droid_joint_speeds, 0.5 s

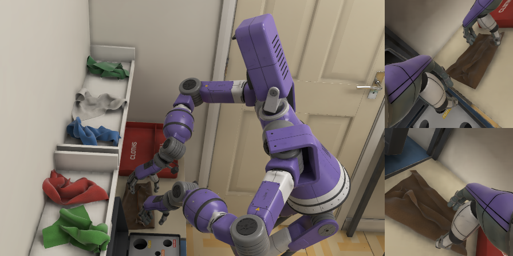R joints 104 26 -102 104 33 -70 87, 522 -4 56, -1 0 -100, 99 12 -1, 74, tips 14 2 125, 21 91 125, 4 91 125, -13 91 122. L joints 101 67 -92 124 46 -49 47, 471 185 104, 0 0 -100, -91 42 0, 25, tips 15 -27 125, 21 -67 125, 4 -67 125, -12 -67 121. Torso joints 376. Base. Camera 472 1266 1305, -7 -80 -59, -100 1 9

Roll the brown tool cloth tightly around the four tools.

[-0.14, -0.17, -0.01, -0.16, -0.13, -0.02, 0.09, 0.23, 0.000, 0.000, 0.000, 0.000, 0.000, 0.000, 0.000, 0.000, 0.000, 0.000, 0.000, 0.000, 0.00, 0.00, 0.00, 0.00, 0.00, 0.00, 0.00, 0.74, 0.000, 0.000, 0.000, 0.000, 0.000, 0.000, 0.000, 0.000, 0.000, 0.000, 0.000, 0.000, 0.000, 0.000, 0.000, 0.000]
